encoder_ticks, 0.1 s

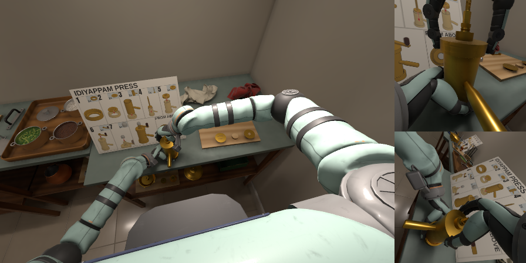R joints 63 32 -80 102 59 -59 56, 410 33 118, -2 -1 -100, 61 79 -2, 58, tips 12 3 105, 21 74 105, 6 74 106. L joints 9 19 -33 88 63 -34 31, 406 23 16, -9 -77 -63, -99 12 -1, 53, tips 13 -8 104, 21 -69 105, 6 -78 105. Torso joints 362. Base. Head -13 54. Camera 75 -15 661, 55 -13 -83, -22 -98 1
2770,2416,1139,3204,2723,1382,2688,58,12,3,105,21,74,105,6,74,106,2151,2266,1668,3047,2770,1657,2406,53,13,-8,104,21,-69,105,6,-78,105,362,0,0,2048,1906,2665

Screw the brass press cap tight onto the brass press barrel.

2710,2350,1189,3234,2629,1083,3098,43,11,13,105,20,68,105,6,69,105,2152,2261,1669,3040,2760,1653,2411,38,15,-35,99,19,-64,105,5,-62,103,362,0,0,2048,1905,2665
